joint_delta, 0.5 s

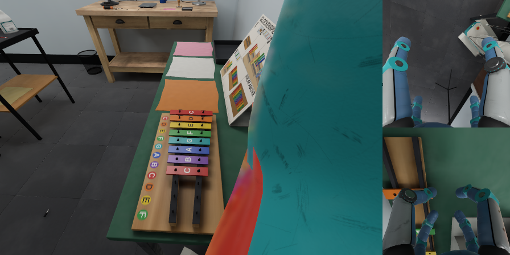R joints -14 98 -80 118 -12 -20 116, -14 -527 66, 0 -1 -100, 95 -30 0, 44, tips 0 -29 124, 29 0 123, 0 28 123, -28 0 123. L joints 85 58 -52 88 -83 112 -40, 485 271 508, -1 -1 -100, 0 -100 1, 126, tips 0 73 123, 73 0 123, 0 -73 123, -73 0 123. Torso joints 647. Base. Head -60 45. Camera 116 -70 424, 35 -61 -71, -87 -50 0

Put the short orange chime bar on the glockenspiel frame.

R363451596392314557635501t500500500i500500500m500500500r500500500 B500500500 E500500
